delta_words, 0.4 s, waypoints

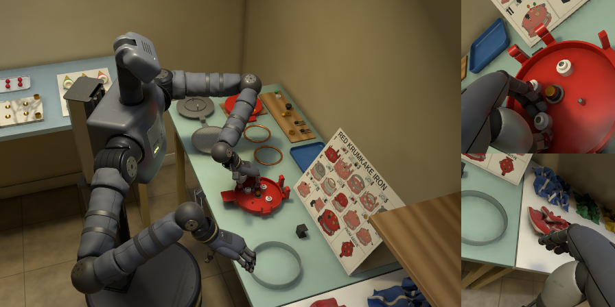R 37 1082 787, 0 100 0, 100 0 -1, 96, tips 15 -12 123, 21 106 124, 4 106 125, -13 107 122, -28 104 102. L 112 1265 1246, 0 100 0, -94 0 -34, 25, tips 15 -27 124, 24 -66 125, 6 -67 125, -10 -42 56, -22 -41 51. Base. Camera 1295, 2 66 75, 100 -4 0

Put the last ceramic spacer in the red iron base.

R right 0t500500500i500500500r500500500l500500500 L up 19 away 1 open 5t500504501i500496500m500496500r500501507l501501505 B500500500
